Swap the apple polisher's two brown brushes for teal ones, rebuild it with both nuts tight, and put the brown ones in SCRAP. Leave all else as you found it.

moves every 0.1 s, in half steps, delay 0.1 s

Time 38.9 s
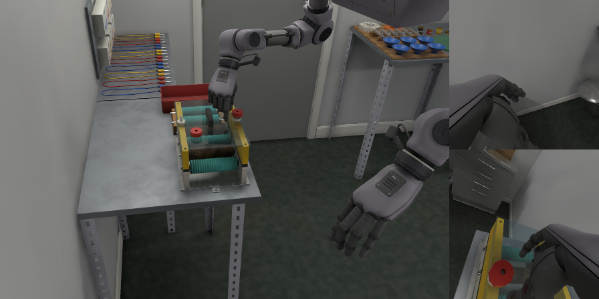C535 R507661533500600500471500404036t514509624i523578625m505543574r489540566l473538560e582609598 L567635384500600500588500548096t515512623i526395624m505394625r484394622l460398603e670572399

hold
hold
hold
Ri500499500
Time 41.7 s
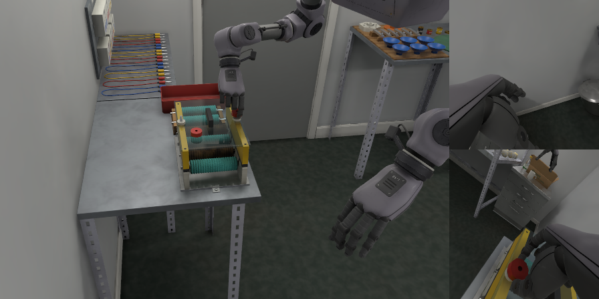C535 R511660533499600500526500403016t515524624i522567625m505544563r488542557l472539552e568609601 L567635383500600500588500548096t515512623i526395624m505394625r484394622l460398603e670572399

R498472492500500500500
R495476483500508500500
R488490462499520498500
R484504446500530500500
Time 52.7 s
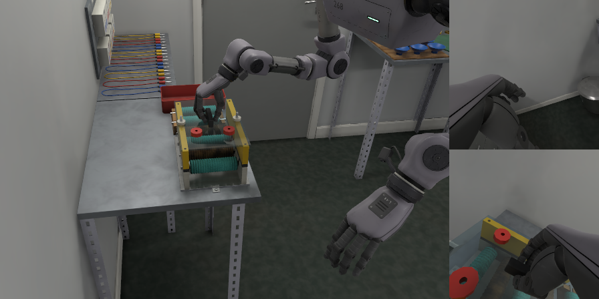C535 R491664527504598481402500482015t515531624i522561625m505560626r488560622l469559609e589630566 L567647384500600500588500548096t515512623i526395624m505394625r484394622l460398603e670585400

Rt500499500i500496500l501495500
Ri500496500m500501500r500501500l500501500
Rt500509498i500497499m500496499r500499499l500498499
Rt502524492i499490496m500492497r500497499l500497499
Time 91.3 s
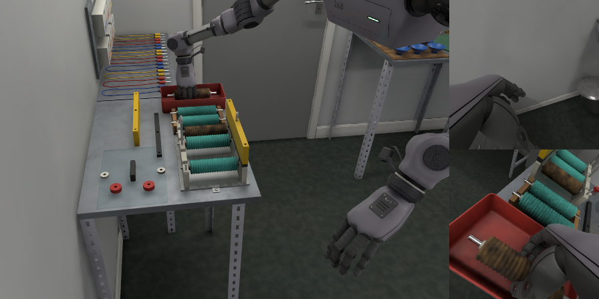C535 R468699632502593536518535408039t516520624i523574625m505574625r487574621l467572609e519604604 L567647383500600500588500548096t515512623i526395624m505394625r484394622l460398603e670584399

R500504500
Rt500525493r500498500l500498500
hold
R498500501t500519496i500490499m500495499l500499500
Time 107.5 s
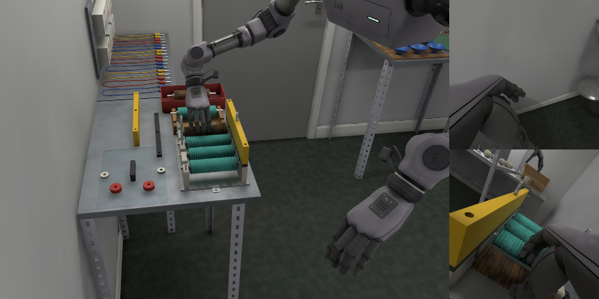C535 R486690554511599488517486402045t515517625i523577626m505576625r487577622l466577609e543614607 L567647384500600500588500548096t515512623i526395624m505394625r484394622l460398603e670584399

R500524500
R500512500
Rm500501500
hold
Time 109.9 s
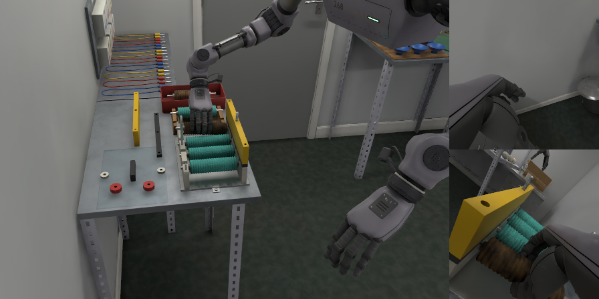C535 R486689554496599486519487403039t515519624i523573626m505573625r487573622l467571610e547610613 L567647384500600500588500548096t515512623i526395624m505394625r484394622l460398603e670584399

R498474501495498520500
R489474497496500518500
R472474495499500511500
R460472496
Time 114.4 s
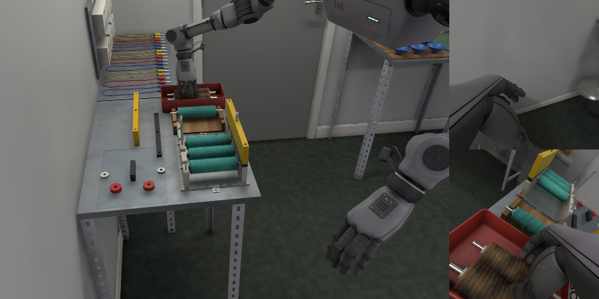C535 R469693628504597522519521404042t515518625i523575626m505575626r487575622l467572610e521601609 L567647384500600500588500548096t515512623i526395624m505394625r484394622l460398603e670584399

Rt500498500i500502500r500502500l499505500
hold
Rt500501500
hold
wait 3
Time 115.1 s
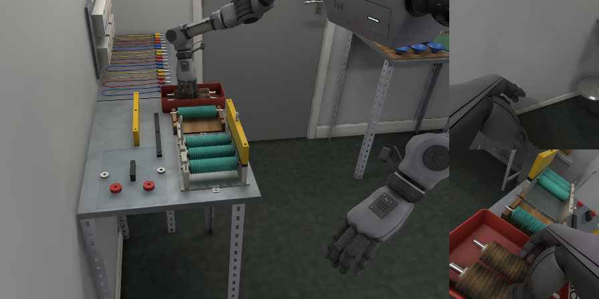C535 R469693628504597522518521404045t515517625i523577626m505577626r487577622l466577610e520601609 L567647384500600500588500548096t515512623i526395624m505394625r484394622l460398603e670584399

R500496500
R500482500
R500464500
R500442494498500501500
R505432478496500499500
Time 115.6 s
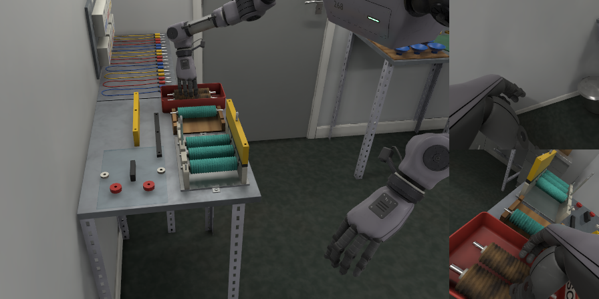C535 R469688628504597522518521404045t515517625i523577626m505577626r487577622l466577610e525596616 L567647384500600500588500548096t515512623i526395624m505394625r484394622l460398603e670584399

R514452443489502499500
R520480412482504496500
R524500396478504495500
R521510399478504495500
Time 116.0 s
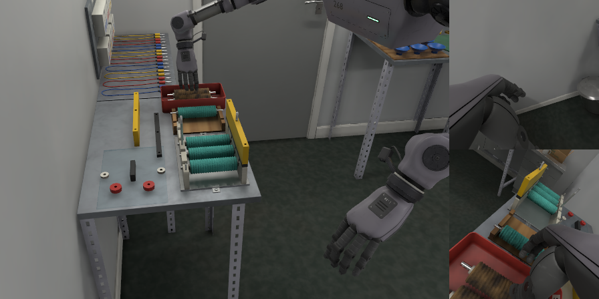C535 R472680615506599514517513402045t515517625i523577626m505577626r487577622l466577610e530588624 L567648384500600500588500548096t515512623i526395624m505394625r484394622l460398603e670584399

R520526412481504497500
R515538432485504498500
R508540461
R504534482496500499500
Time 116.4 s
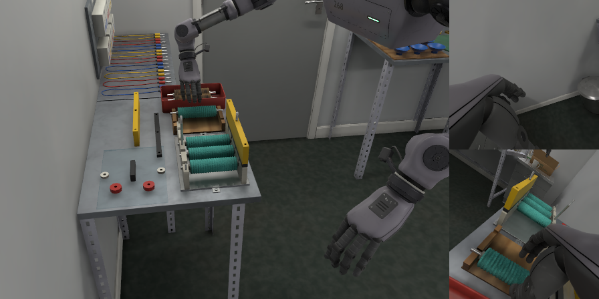C535 R476685598508600502515501401045t515517625i523577626m505577626r487577622l466577610e533596620 L567647384500600500588500548096t515512623i526395624m505394625r484394622l460398603e670584399

R501520498498500501500
hold
hold
hold
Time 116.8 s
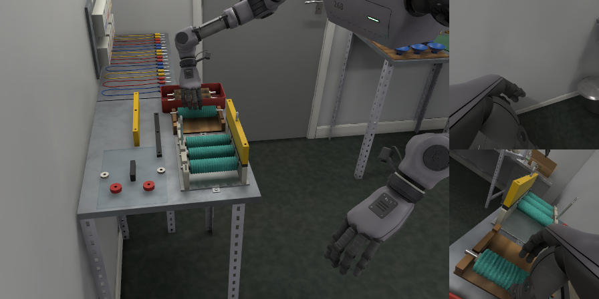C535 R476689597508600501515500401045t515517625i523577626m505577626r487577622l466577610e533599618 L567647384500600500588500548096t515512623i526395624m505394625r484394622l460398603e670584399

R498510501
R498522501500498500500
R498534499
R498538499500496500500
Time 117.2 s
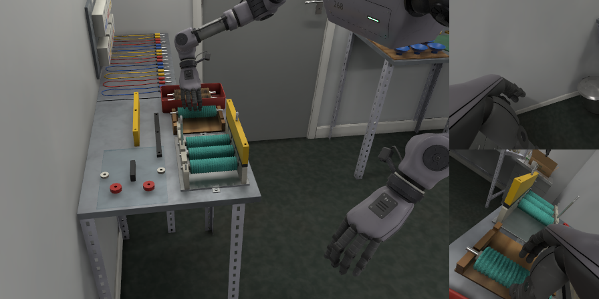C535 R476692597508600501516500401045t515517625i523577626m505577626r487577622l466577610e532603615 L567647384500600500588500548096t515512623i526395624m505394625r484394622l460398603e670584399

R498534499
R499526498
R500514500
hold
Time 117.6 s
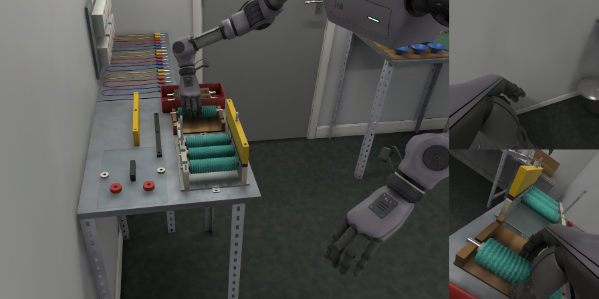C535 R475698597508600501517500401045t515517625i523577626m505577626r487577622l466577610e530607609 L567647384500600500588500548096t515512623i526395624m505394625r484394622l460398603e670584399

hold
hold
Rt500502500i500497500m500498500r500498500
Rt500506500i499494500m500494500r500495500l501496500
R500500500i499494500
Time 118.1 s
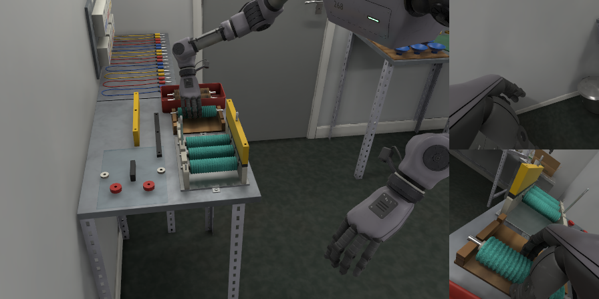C535 R475698597508600501517500401042t515518625i523575626m505575626r487575622l466576610e530607609 L567647384500600500588500548096t515512623i526395624m505394625r484394622l460398603e670584399

Rt500501499i500498499m500499499r500495500l501496500
Rt501511498i500495499m500498499r500499500l501495500
Rt502521495i499490497m500496498r500498500
Rt502527493i499487497m500494498r500497499l500499500
Rt502526494l500499500
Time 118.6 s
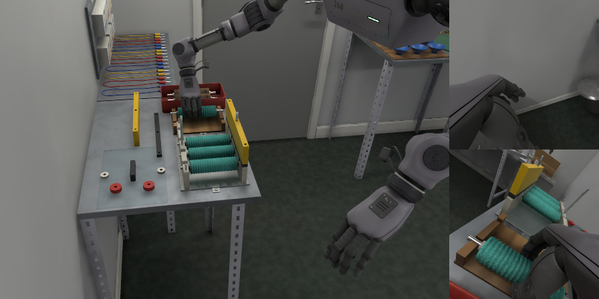C535 R475699596508600501517500401039t515519624i523573625m505574625r487574622l467571610e530607609 L567647383500600500588500548096t515512623i526395624m505394625r484394622l460398603e670584399

Ri499487497
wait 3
R500496500
R500486500
R498470499501500502500
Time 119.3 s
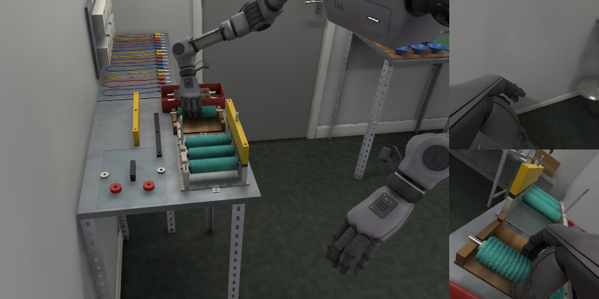C535 R476698596508600501517500401039t515520624i523573625m505574625r487574622l467571610e531607610 L567647383500600500588500548096t515512623i526395624m505394625r484394622l460398603e670584399

R493446496501500504500
R492430486498498509500
R491426465496498518500
R492434440492498525500
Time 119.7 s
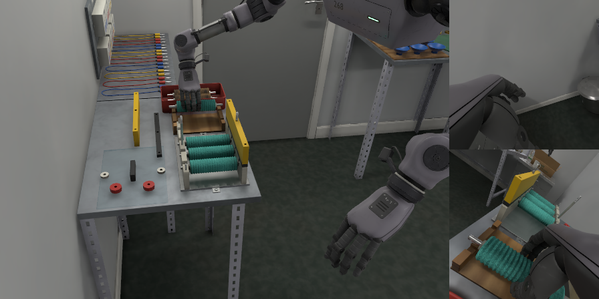C535 R474687595503600501518501402039t515520624i523573625m505574625r487574622l467571610e534595621 L567647384500600500588500548096t515512623i526395624m505394625r484394622l460398603e670584399

R501452417490500523500
R506466405487500520500
R514478403487498514500
R518482402486496508500
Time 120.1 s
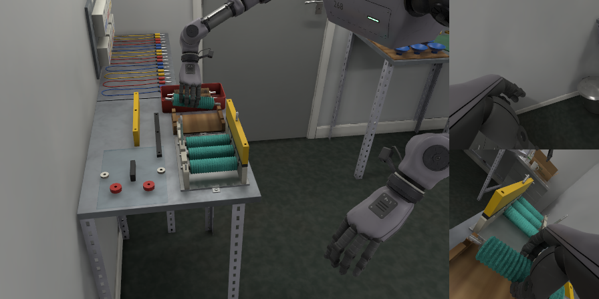C535 R474678578488599495518497402039t515520624i523573625m505574625r487573622l467571610e536588627 L567647384500600500588500548096t515512623i526395624m505394625r484394622l460398603e670584399

R519486400485496504500
R519492406486498504500
R518512427490498503500
R516534450492498502500
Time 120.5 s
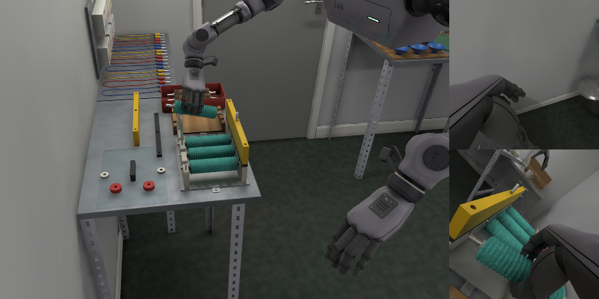C535 R478676558485598486521489403039t515520624i523573625m505574625r487573622l467571610e542599622 L567647384500600500588500548096t515512623i526395624m505394625r484394622l460398603e670584399

R512540476
R508534492
R502518501
hold
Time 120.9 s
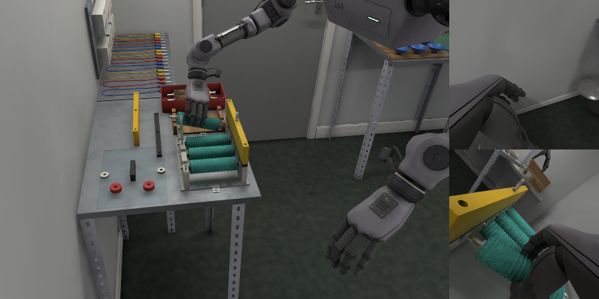C535 R480683553484597483522487403039t515520624i523573625m505574625r487573622l467571610e546607616 L567647384500600500588500548096t515512623i526395624m505394625r484394622l460398603e670584399

hold
hold
R499498502
R499500502501498502500
R501500502
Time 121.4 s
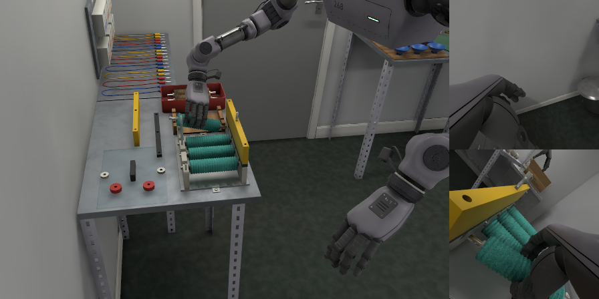C535 R480684553484597483522487403039t515520624i523573625m505574625r487573622l467571610e546607616 L567647384500600500588500548096t515512623i526395624m505394625r484394622l460398603e670584399

R507500502
R509500504
R511502503
R511502501
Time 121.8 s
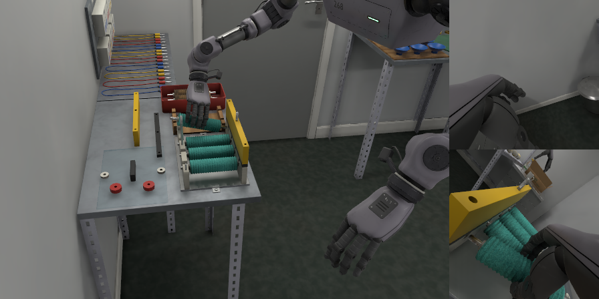C535 R481684554484597483523487403039t515520624i523573625m505574625r487573622l467571610e547606617 L567648384500600500588500548096t515512623i526395624m505394625r484394622l460398603e670584399

R513502501
R511502503
R509502504499500498500
R509504502501500496500
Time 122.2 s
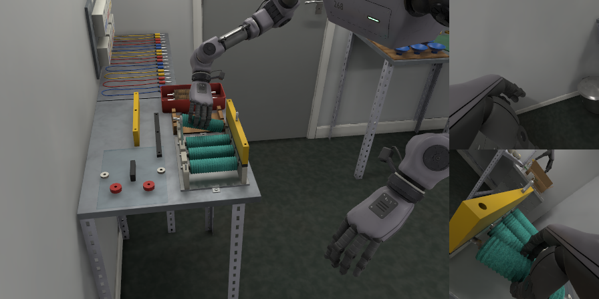C535 R483685554484597483523487403039t515520624i523573625m505574625r487573622l467571610e548606618 L567647384500600500588500548096t515512623i526395624m505394625r484394622l460398603e670584399

R506508500500500494500
R506510500500500492500
R504508501502500491500
R504508501502500493500
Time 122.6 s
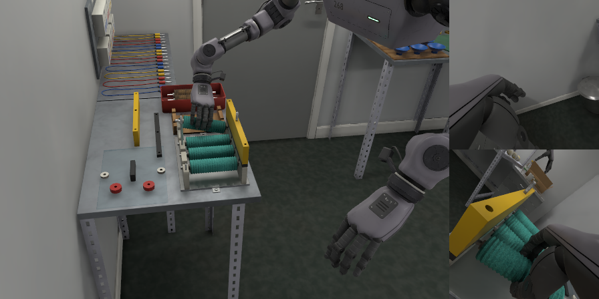C535 R485687554489598483522486403039t515520624i523573625m505574625r487573622l467571610e548608616 L567647384500600500588500548096t515512623i526395624m505394625r484394622l460398603e670584399

R506508500502500493500
R507508502502500491500
R501508502502500491500
R498510501501500489500
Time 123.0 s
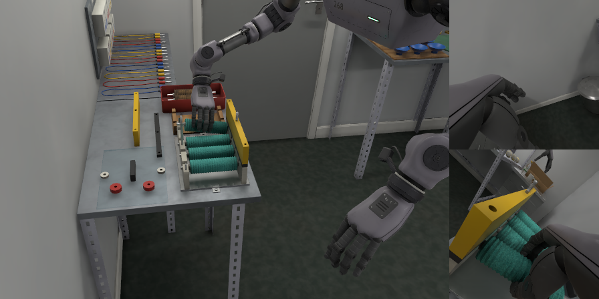C535 R486689555494599485521486403039t515520624i523573625m505574625r487573622l467571610e548610614 L567647384500600500588500548096t515512623i526395624m505394625r484394622l460398603e670584399

R498512501503500489500
R498510501503500489500
R498510501503500489500
R498510499501500487500
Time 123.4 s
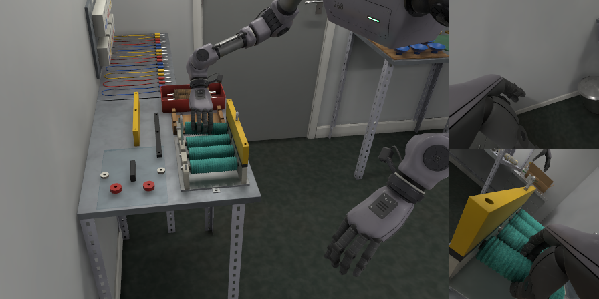C535 R486691555502599486520486403039t515520624i523573625m505574625r487573622l467571610e546613609 L567647384500600500588500548096t515512623i526395624m505394625r484394622l460398603e670584399

R498512501501500487500
R498510501501500489500
R500506500502500493500
hold
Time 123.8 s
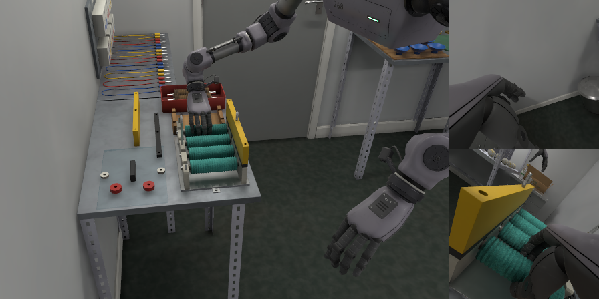C535 R486693555510599487519485403039t515520624i523573625m505574625r487573622l467571610e543616605 L567647384500600500588500548096t515512623i526395624m505394625r484394622l460398603e670584399

hold
R500500500t500519496i500490499m500496500r500497499l499499500
Rt500506499i500497500m500499500r500499500
Rt500499500i500501500m500500499r500501500l500501500
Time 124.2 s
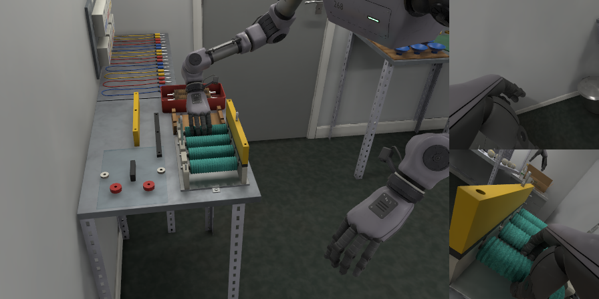C535 R486693555510599488519486403040t515519624i523574626m505574626r487574621l467571610e543616605 L567647384500600500588500548096t515512623i526395624m505394625r484394622l460398603e670584399

Rm500501500
hold
hold
R500498500
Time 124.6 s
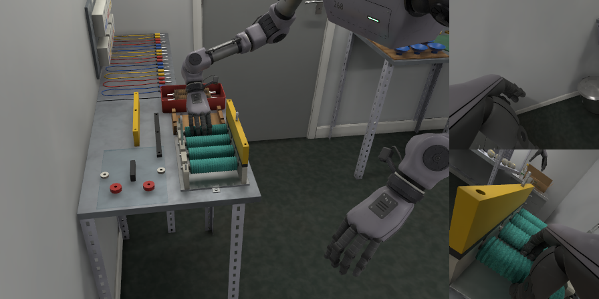C535 R486693555510599488519486403042t515518624i523575626m505575625r487575622l467572610e543616605 L567647384500600500588500548096t515512623i526395624m505394625r484394622l460398603e670584399

R500484500
R500466500
R497440503500502500500t500502500
R495426503500508500500t500501500m500499500l500502500
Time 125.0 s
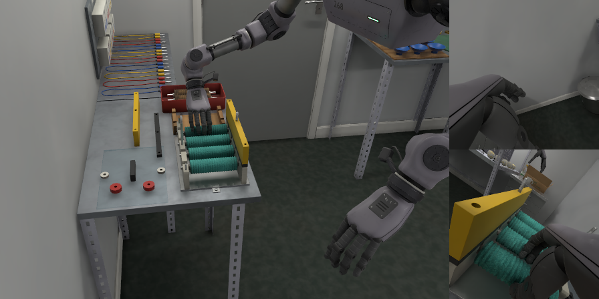C535 R486687555510599488518486403041t515518624i523575625m505575626r487575622l467572610e543612610 L567647383500600500588500548096t515512623i526395624m505394625r484394622l460398603e670584399

R489438505501520502500l499503500
R483462507501530502500
R479482508499536502500
R477488508499538504500
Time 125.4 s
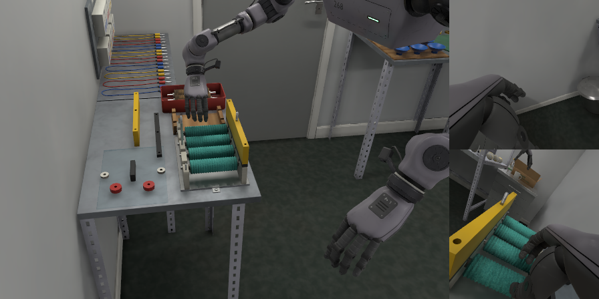C535 R483677556506599487500487401041t515519624i523575625m505574626r487575622l466575610e542600621 L567647384500600500588500548096t515512623i526395624m505394625r484394622l460398603e670584399

R478492510501538504500
R478494510501538504500
R477494508501538504500
R477494508502538506500
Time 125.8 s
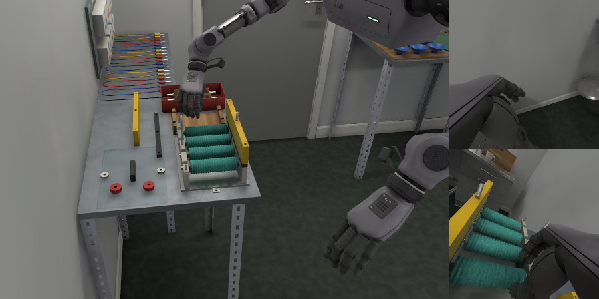C535 R478676558500599487474487404040t515519624i523575625m505574626r487575622l466575610e544595625 L567647384500600500588500548096t515512623i526395624m505394625r484394622l460398603e670584399

R475496509501538504500
R473498509499538502500
R468502511498538499500
R466508511497538497500
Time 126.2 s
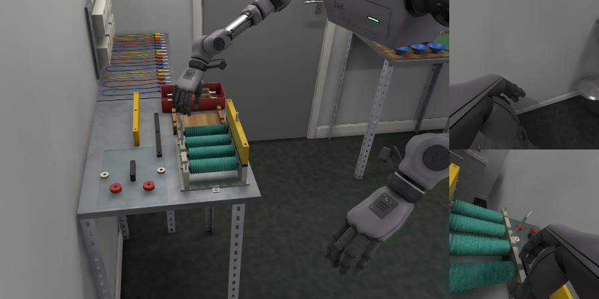C535 R472675560496599487449487415040t515519624i523575625m505574626r487575622l466575610e547596626 L567647384500600500588500548096t515512623i526395624m505394625r484394622l460398603e670584399

R459514511497538495500
R458520513496538493500
R454524514496536493500
R450526515496536491500
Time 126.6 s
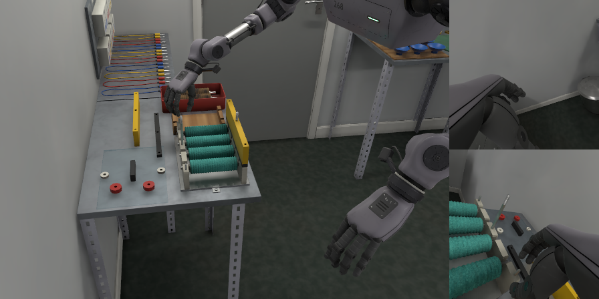C535 R463679562497599485428487432040t515519624i523575625m505574626r487575622l466575610e550604620 L567647384500600500588500548096t515512623i526395624m505394625r484394622l460398603e670584399

R450528513494536491500
R450528513494536491500
R452528515495536489500
R452526513495536489500
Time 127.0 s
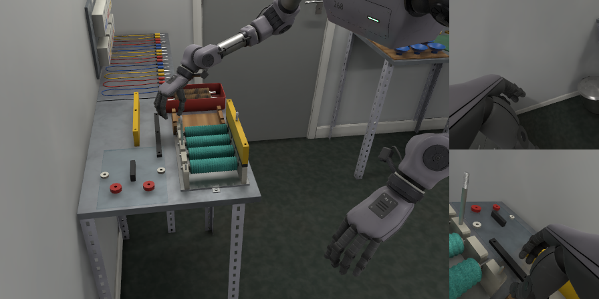C535 R453684565500598480412491453040t515519624i523575625m505574626r487575622l466575610e547613610 L567647384500600500588500548096t515512623i526395624m505394625r484394622l460398603e670584399

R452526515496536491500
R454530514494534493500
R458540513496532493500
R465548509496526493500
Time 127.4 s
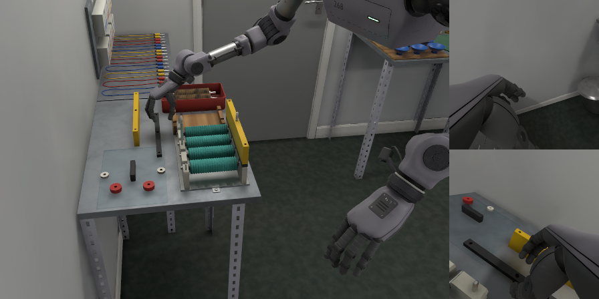C535 R444691568502597476403496476040t515519624i523575625m505574626r487575622l466575610e542619601 L567647384500600500588500548096t515512623i526395624m505394625r484394622l460398603e670584399

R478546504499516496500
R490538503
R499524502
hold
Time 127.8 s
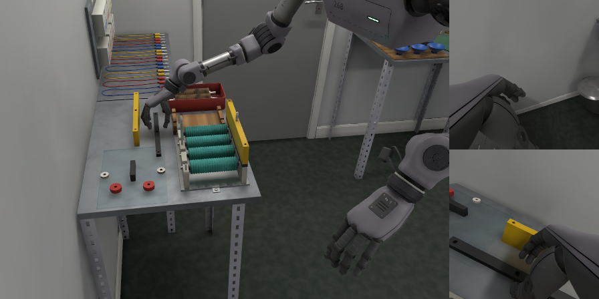C535 R441699568502597475402497483040t515519624i523575625m505574626r487575622l466575610e539622594 L567647384500600500588500548096t515512623i526395624m505394625r484394622l460398603e670584399

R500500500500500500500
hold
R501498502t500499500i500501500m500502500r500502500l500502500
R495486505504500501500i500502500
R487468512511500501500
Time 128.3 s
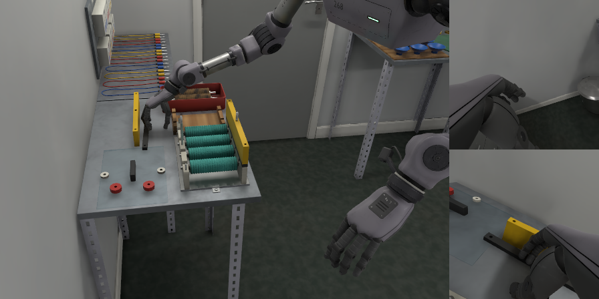C535 R441698569502597475401497483042t515518624i523575625m505575626r487576622l466576610e539621594 L567647384500600500588500548096t515512623i526395624m505394625r484394622l460398603e670584399

R475448521518500499500t500499500
R465438530523500500500
R448446537521500501500
R438468539519500501500
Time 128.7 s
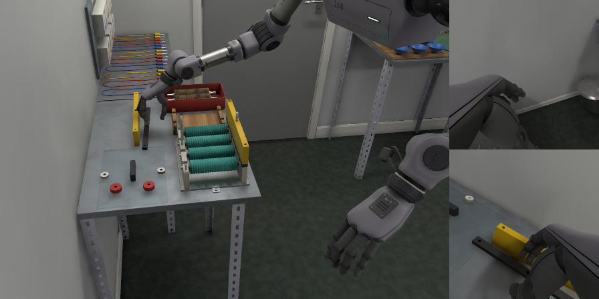C535 R435688574501599488402499483044t515518624i523576625m505576626r487576622l466577610e535619597 L567647384500600500588500548096t515512623i526395624m505394625r484394622l460398603e670584399

R434486538515500502500
R437496535513500503500
R450502530509500502500
R462502520506500500500
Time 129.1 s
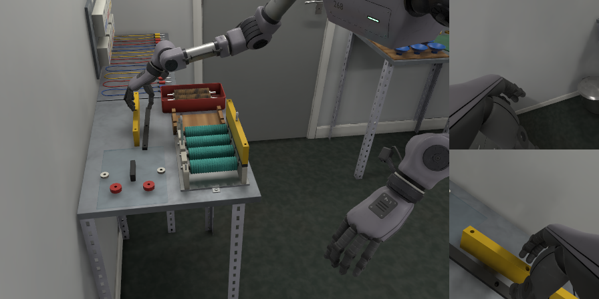C535 R422685582500600498402500483044t515518624i523576625m505576626r487576622l466577610e523616590 L567647384500600500588500548096t515512623i526395624m505394625r484394622l460398603e670584399

R480500511
hold
hold
hold
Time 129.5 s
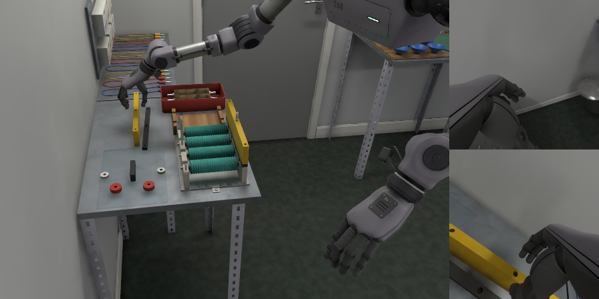C535 R419685584500600500402500483044t515518624i523576625m505576626r487576622l466577610e520615588 L567647384500600500588500548096t515512623i526395624m505394625r484394622l460398603e670584399

R500514500t500502500i500498500m500498500r500498500
R500528500t500505500i500495500m500494500r500495500l501497500
R499544498t500505500i500495500
R499552498501500502500t500505500i499495500m500494500r500495500l501497500
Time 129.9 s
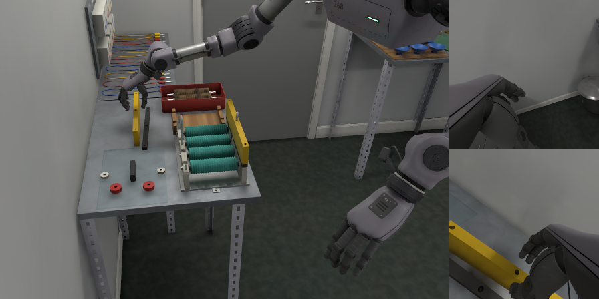C535 R419689584500600500402500483037t515520624i523573625m505572626r487573622l466575610e519616585 L567647384500600500588500548096t515512623i526395624m505394625r484394622l460398603e670584399

R499548498t500504500i499495500m500494500r500495500l501497500
R501536502t500504500i499495500m500494500r500495500l501497500
R500518500t500504500i499494500m500494500r500495500l501496500
Rt500504500i499494500m500494500r500495500l501496500
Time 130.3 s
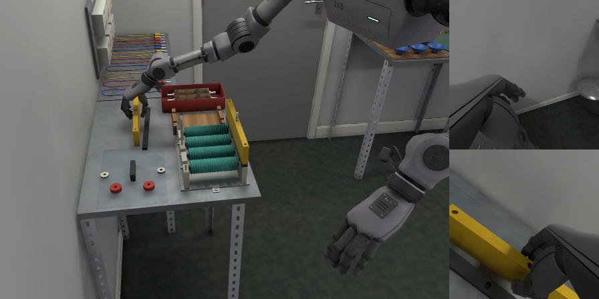C535 R418698584500600500402500483025t515525624i522567626m505565626r487567622l467572610e515615580 L567647384500600500588500548096t515512623i526395624m505394625r484394622l460398603e670584399

R500500500t500505500i499494500m500494500r500495500l501495500
Rt500505500i499494500m500497500r500495500l501494500
Rt500505500i499494500m500500499r500495500l501494500
Rt500501499i500498499m500498499r500495500l501493500
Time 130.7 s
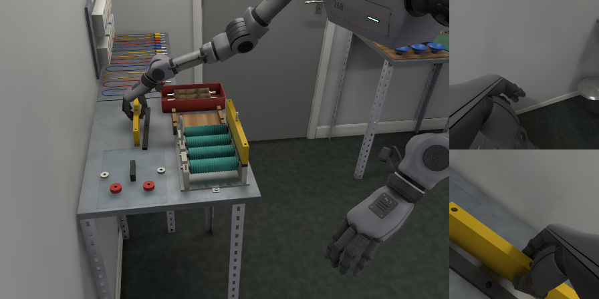C535 R418698584499600500402499483016t515530625i522561626m505561626r488561622l468565610e515615579 L567647384500600500588500548096t515512623i526395624m505394625r484394622l460398603e670584399

Rt501514496i499493497m500494498r501494499l502492500
Rt503527489i499486494m500491496r500496499l502493499
Rt504535484i499482493m500490496r500495498
Rl500496499
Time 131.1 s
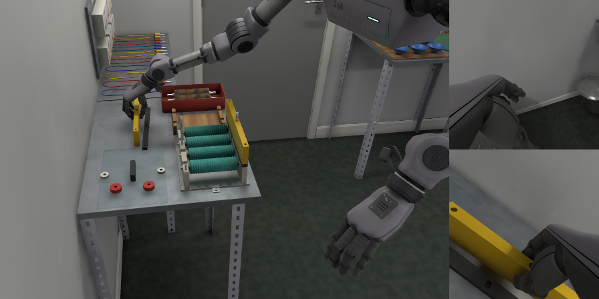C535 R418698584500600500402500482012t515531624i521559625m505559625r488558622l470557610e515615579 L567647384500600500588500548096t515512623i526395624m505394625r484394622l460398603e670584399

Rm500490496l500498499
R500496500500500500500i499482492
R498486499500496500500
R494474493498490501500i498481492l500499500
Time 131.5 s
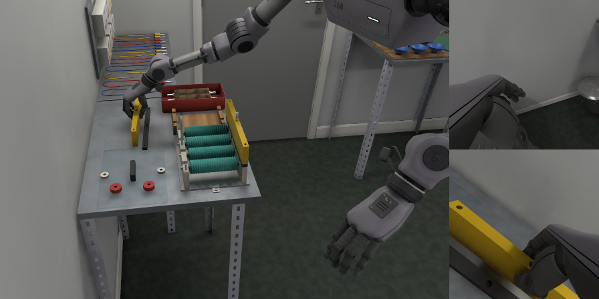C535 R419698584500600500402500482012t516532624i522560626m505559625r488558622l470557609e515616580 L567647384500600500588500548096t515512623i526395624m505394625r484394622l460398603e670584399

R486474471498490501500
R479480444498494501500
R475490420498496499500
R473494420
